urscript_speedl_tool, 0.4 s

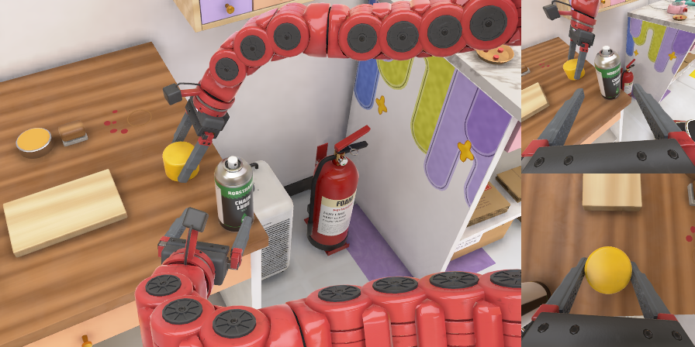R -156 757 695, -47 87 -18, -36 1 93, 65. L -67 659 486, 16 44 88, 98 0 -18, 80. Camera 803, 0 75 66, 100 0 0

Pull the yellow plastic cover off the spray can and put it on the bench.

speedl(in_tool([-0.018, 0.002, 0.031, 0.00, 0.00, 0.00]), a=5) # right
rq_move(79) # right
speedl(in_tool([0.000, 0.000, 0.000, 0.00, 0.00, 0.00]), a=5) # left
rq_move(0) # left
